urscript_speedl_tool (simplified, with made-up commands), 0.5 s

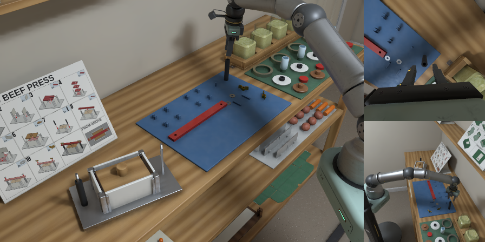R 186 739 1371, -9 100 0, -1 0 100, 42. Base. Camera 892, -1 63 78, 100 1 0

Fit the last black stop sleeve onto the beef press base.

speedl(in_tool([-0.008, -0.001, 0.093, 0.00, 0.00, -0.02]), a=5)
rq_move(159)
set_base([0.000, 0.000, 0.000])
